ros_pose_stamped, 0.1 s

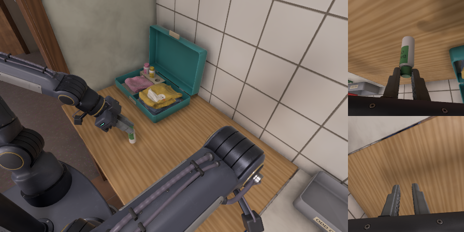R 365 -362 211, 26 3 -97, -90 38 -23, 20. L 364 11 140, 49 -41 -77, 64 77 0, 18. Base. Camera 125 -417 670, 52 48 -71, 70 -72 3
right_pose: {position: {x: 0.3649, y: -0.3620, z: 0.2109}, orientation: {x: -0.554, y: 0.822, z: -0.059, w: 0.117}}
right_gripper: {position: 0.0197}
left_pose: {position: {x: 0.3636, y: 0.0106, z: 0.1396}, orientation: {x: 0.323, y: 0.884, z: -0.116, w: 0.318}}
left_gripper: {position: 0.0184}
base: {forward: 0.0000, left: 0.0000, turn_left: 0.000}

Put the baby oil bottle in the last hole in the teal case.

left_pose: {position: {x: 0.3796, y: 0.0218, z: 0.1558}, orientation: {x: 0.278, y: 0.898, z: -0.098, w: 0.327}}
left_gripper: {position: 0.0146}
